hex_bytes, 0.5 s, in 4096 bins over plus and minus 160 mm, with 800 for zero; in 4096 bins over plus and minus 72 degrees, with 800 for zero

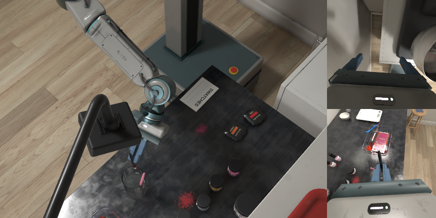R -123 1083 488, -38 71 -59, -87 -7 48, 7. L 937 1052 1229, 0 100 0, -69 0 -72, 110. Camera 1280, -3 86 51, 100 4 0

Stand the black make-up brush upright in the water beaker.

81280C814805804810FFF800801800800800800000
